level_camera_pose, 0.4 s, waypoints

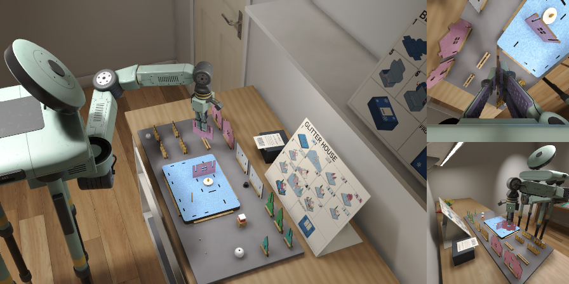R -19 1228 1449, 0 100 0, -52 0 -85, 3. Base. Camera 1405, 1 67 74, 100 -2 0
R495807612500600500448500415003 B500500500

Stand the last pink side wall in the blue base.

R500805585500600499489499401000
